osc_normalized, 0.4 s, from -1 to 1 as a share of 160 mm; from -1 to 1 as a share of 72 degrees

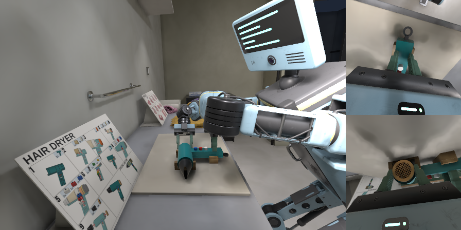R 570 -66 56, -10 72 -69, -99 -14 -1, 54. L 426 -21 79, 0 0 -100, -13 99 0, 25. Base. Camera 441 748 424, 21 -95 -23, -98 -21 -5

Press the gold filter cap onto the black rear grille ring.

[0.014, -0.081, -0.006, 0.000, 0.000, 0.000, 0.20, 0.000, 0.000, 0.000, 0.000, 0.000, 0.000, 0.53, 0.000, 0.002, 0.001]
